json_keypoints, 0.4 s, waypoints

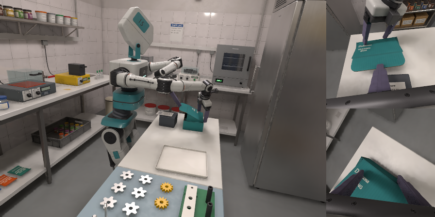R 597 -24 81, 1 40 -92, 42 -83 -36, 107. L 428 -38 142, 61 1 -79, 2 -100 0, 0. Base. Camera 534 -1377 566, -15 93 -33, 98 19 7
{"right": {"points": [596.3, -71.6, 191.5, 570.5, 29.0, 104.2, 623.7, -76.4, 58.7]}, "left": {"points": [355.2, -39.6, 237.7, 428.2, -48.1, 142.4, 427.8, -28.1, 142.4]}, "base": [0.0, 0.0, 0.000]}

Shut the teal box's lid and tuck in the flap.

{"right": {"points": [592.8, -69.8, 192.5, 566.1, 30.2, 105.4, 616.5, -74.7, 59.3]}, "left": {"points": [376.5, -38.5, 198.2, 450.8, -46.9, 103.8, 450.2, -26.9, 103.7]}, "base": [0.1, 0.0, 0.000]}
